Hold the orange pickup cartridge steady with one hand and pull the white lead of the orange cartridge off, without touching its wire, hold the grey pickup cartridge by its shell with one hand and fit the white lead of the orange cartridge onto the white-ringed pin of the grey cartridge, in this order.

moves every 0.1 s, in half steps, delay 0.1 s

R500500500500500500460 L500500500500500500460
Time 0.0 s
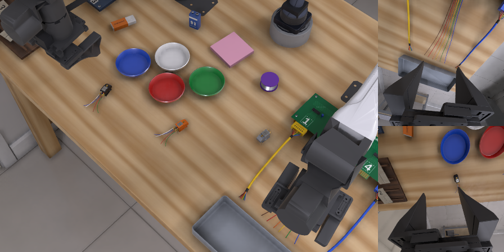C559 R437737442502600499578498437075 L552738352498600502579502439075

R508500486491502499460 L488500502494498502460
R518502463479506495460 L470500505486496508469
R532508434461512489469 L439504519478496511500
R549516406444520483500 L405508543472500515500
R564516383429524476500 L377506565466502522500
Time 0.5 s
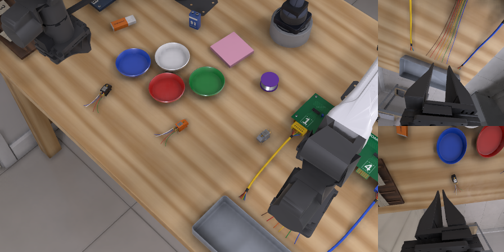C559 R439739440505600495576493436008 L548740354497600499579502438032

R578516365416526472500 L361504579464504524500
R589512358410526466500 L360506586465502526500
R597508362408524461500 L360512588467502526500
R602500375413522459500 L364520591469500525500
R599490391418518459500 L368524596471500524500
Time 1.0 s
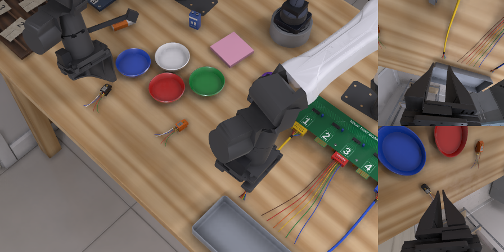C559 R457749424523587456559452435008 L522744374486598484571499430032

R591482409428514464500 L367522601472500528500
R577476427436510469500 L368520607475500529500
R559472443448508475500 L376528606477500528500
R545472457459506482500 L390538603480502525500
R535474467469504486500 L406536584483500522500
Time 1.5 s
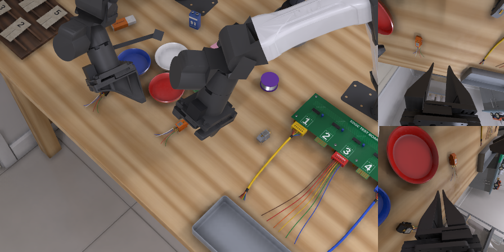C559 R470753417533568435543427446008 L502746395471592475565500424032

R529478476 L421530563486500518500
R524484484483500494500 L437524544
R520488490487498494500 L450514526492496512500
R517488493 L458506514494496511500
R513486495492498497500
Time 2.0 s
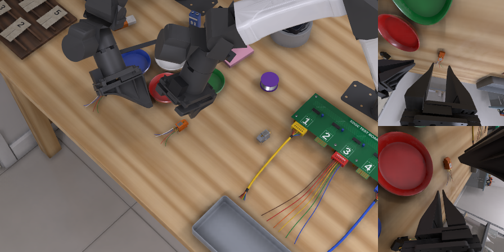C559 R474754415535561429538422451008 L493751407465589472562500422032

L473500502
hold
hold
R510500494497502499500 L488518496494502500500
R509510486501506502500 L496532491490506497500
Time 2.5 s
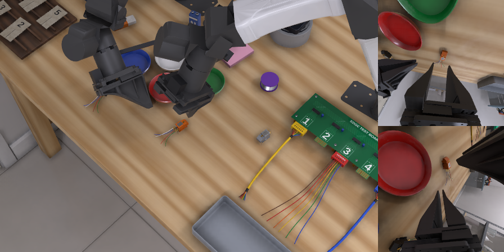C559 R474754414535561429538421452008 L492751408464589471562500422032

R520518475 L495546487487510494500
R532526466501508504500 L493558481483512494500
R543530462 L495570482
R548536462503506503500 L499574486486510492500
R542534469503506503500 L500566489
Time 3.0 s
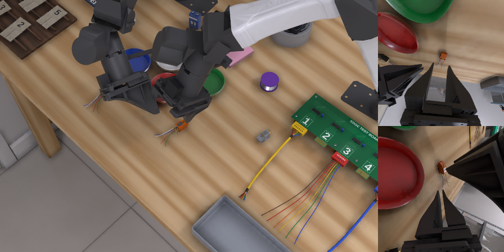C559 R479754410534560428539421453008 L491755406463588469559496420032

R531528475 L500556494
R519522484503506501500 L500544496492504497500
R511520489503504501500 L500538496494502496500
hold
hold
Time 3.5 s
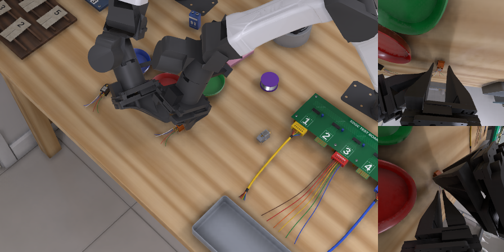C559 R485756406534560428540421453008 L491761406464588468558494419032

hold
hold
L505524496494502496477
hold
hold
L505524496494502496495
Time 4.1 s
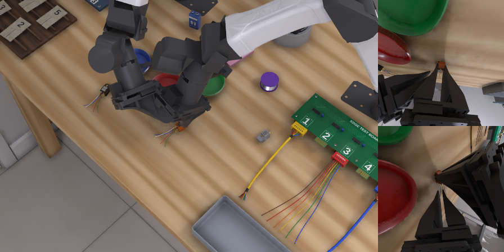C559 R485756406533561428540422453008 L490761406464588468558494419012

hold
hold
L506524498496502495504
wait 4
R505518496502504499500
R506518493
R511522489499504498500
R516528487499504496500
R518530491
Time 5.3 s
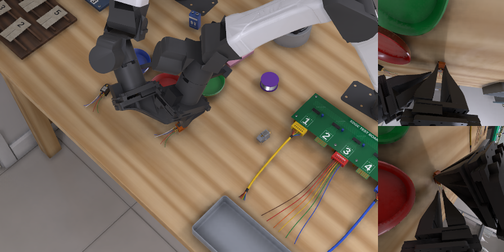C559 R485756405533560427540421454008 L490761406464587468558494419012

R516532496503504497500
R510526498
hold
hold
hold
R506514498502504499500
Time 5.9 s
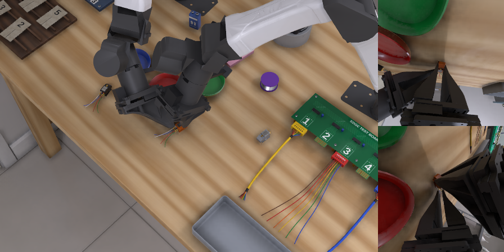C559 R487758404533559426539420454008 L490761406464587468558494419012

R505510496503506501500
R506508493
R506510493
R506510493501504502500
hold
R504508494501504502500
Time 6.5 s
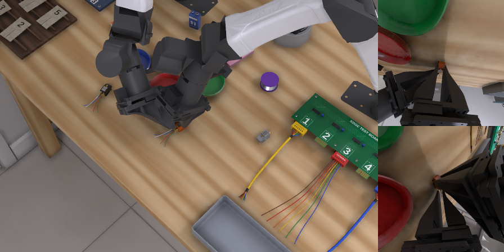C559 R487758403532559426539420453008 L490761406464587468558494419012

hold
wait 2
R504510500500498504500
R506512504498494507500
hold
hold
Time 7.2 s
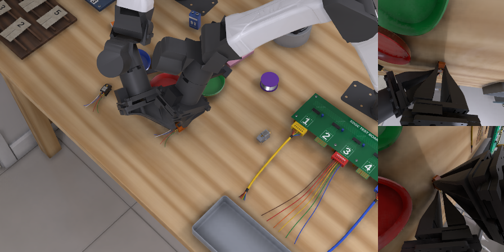C559 R487758403532559426539421453008 L490761406464587468558494419012

R508512503
hold
hold
R506510504500496504497
R505510502
hold
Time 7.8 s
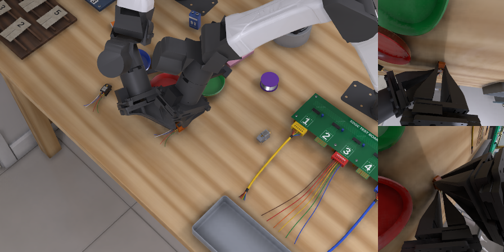C559 R487758403532559426541421454008 L490761406464587468558494419012

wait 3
R488500492496504506500 L512516504500502494500
R471490481493508509500 L518510508503502490500
R459484473490512513500 L524510512505504490500
R452480465486514514500 L528512513504504488500
R450478459485514517500 L529512514
R447478456
R444478455 L527512513
R446478454486512514500 L524510512
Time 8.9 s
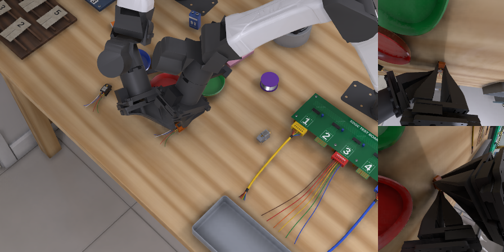C559 R486758403530560426541421454002 L490761406464587468558494419012

R451480461489508511500 L516506507502502493500
R462482474491504505500 L508502503500502496500
R483492496498498501500 L503500501499500498500
R499500513503492497500 L499498498500500500500
R504502516505492496500 L497498499
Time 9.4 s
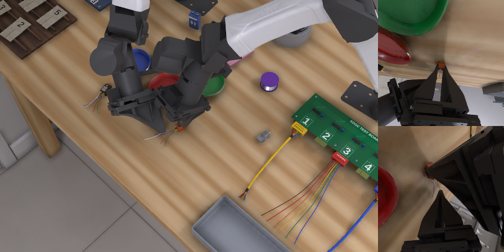C559 R481755400526558422541421455002 L490761406464587468558494419012

hold
hold
L498498501
L498498501500500500519
R497498503
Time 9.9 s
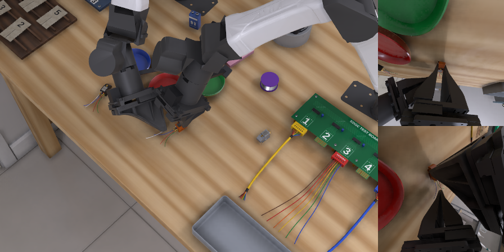C559 R482756401528559424541421455002 L490761405464587468558494419012

hold
R497500503 L500498500
R498498505502496499500 L503494501499500498500
R492486512500492500500 L504470500
R482472520500488500500 L504444500500500500500
R464454529499482503500 L504424499
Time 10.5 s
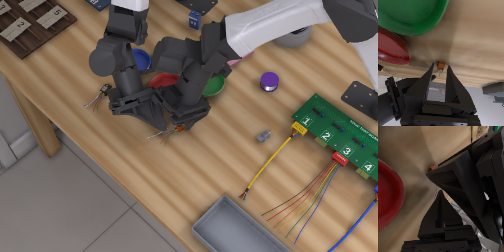C559 R482756401529559424542421455002 L490761405464587468558494419031

R456438530496472506500 L498412501
R479434519495452508500 L501412504502502506500
R516440507494432511500 L514422508507502502500
R551446498492416514500 L551440504515504488500
R566460498495410515500 L592458499522504474500
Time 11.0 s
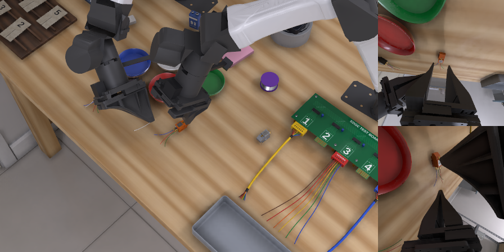C559 R476747402538559429553423465002 L491753405465588468558494419031

R577476505501410513500 L629468491530502462500
R579480510502412510500 L658472482538500455500
R570478509499422509500 L679482480543498449500
R559476507498434505500 L685492484544498447500
R549482509500448504500 L669498494543498451500
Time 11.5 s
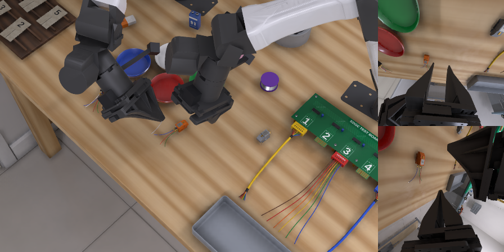C559 R484739397558560446570429497002 L508749401480596480559495419031

R539490506501460502500 L646498501538498460500
R530498506503470501500 L616496506533500470500
R523502504502478499500 L588492507526500479500
R517504504 L563490508521500488500
R513506501503488497500 L544488509
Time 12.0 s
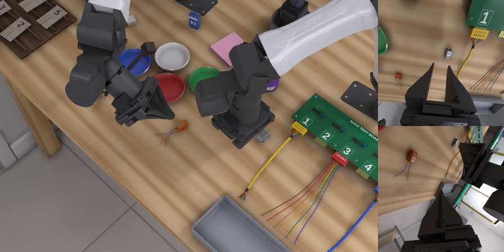C559 R489735396566562457572433516002 L533751398506600499562496422031

L531488507511502496500
L523488508
hold
L516488507
hold
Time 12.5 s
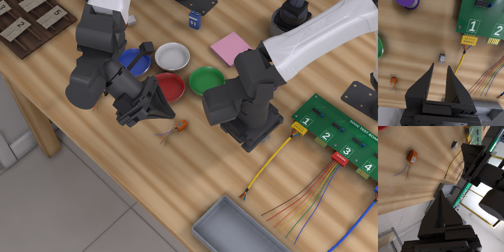C559 R489734396567562459572433517002 L536751399508600503562497421031

hold
L503494503505502507500
L494502500504506511500
L496520500506510510500
L497540499510514509500
L500554500511512506500
L503560501510510503500
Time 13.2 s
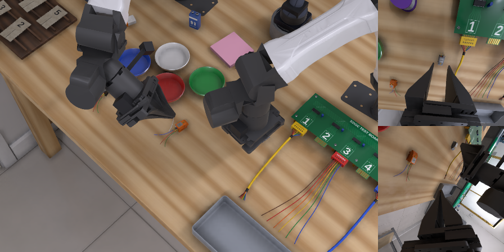C559 R489734396567562459572433517002 L536753399507600504560499420031

L503558503509506501500
L501554504
L501542504506502500500
L501530502506502500500
L501522502
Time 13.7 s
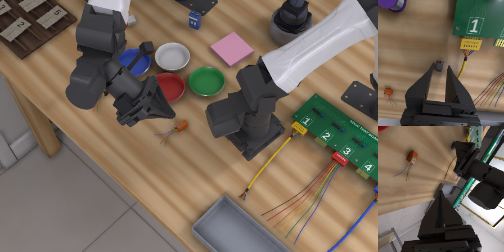C559 R489734396567562459572433517002 L538761399508600506557501418031

hold
hold
hold
L504516505506500498478
hold
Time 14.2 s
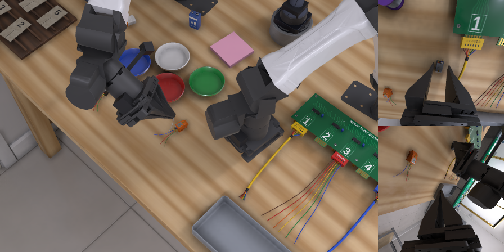C559 R489734396567562459572433517002 L537761398507600506557501418031

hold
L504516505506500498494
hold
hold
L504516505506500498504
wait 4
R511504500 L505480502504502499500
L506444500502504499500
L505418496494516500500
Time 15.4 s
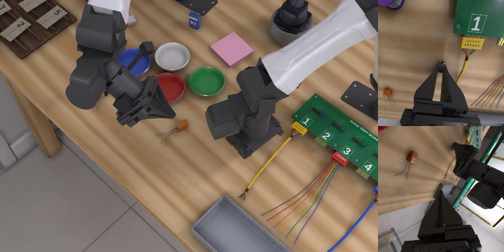C559 R489734396567562459572433517002 L537761398507600506557501418013

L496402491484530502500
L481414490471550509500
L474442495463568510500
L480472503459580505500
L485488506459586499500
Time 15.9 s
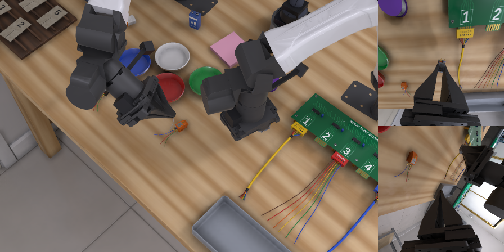C559 R489734396567562460572433517002 L535751399505600496538494408012

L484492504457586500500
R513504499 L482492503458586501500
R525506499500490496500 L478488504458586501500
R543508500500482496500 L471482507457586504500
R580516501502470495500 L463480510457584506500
